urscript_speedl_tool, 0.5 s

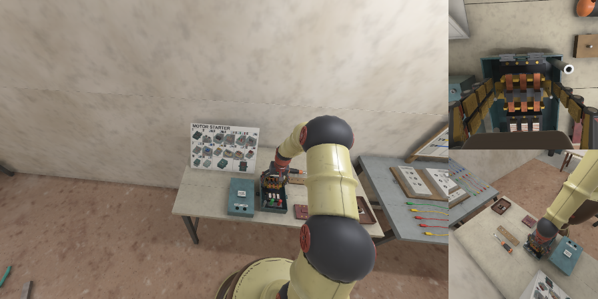R 287 912 546, 0 100 -1, 99 0 -11, 108. Base. Camera 972, 0 75 66, 100 0 0

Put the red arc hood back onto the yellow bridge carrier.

speedl(in_tool([0.000, -0.002, -0.031, 0.00, 0.00, 0.00]), a=5)
rq_move(46)
set_base([0.000, 0.000, 0.000])
